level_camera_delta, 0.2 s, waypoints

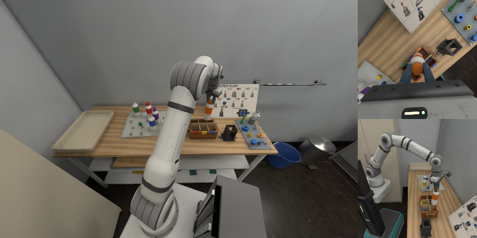R 218 470 680, 11 99 13, 78 0 -63, 29. Base. Head -72 43. Camera 750, 0 68 73, 100 0 0

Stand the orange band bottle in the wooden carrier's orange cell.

R524500490500500500472 B500500500
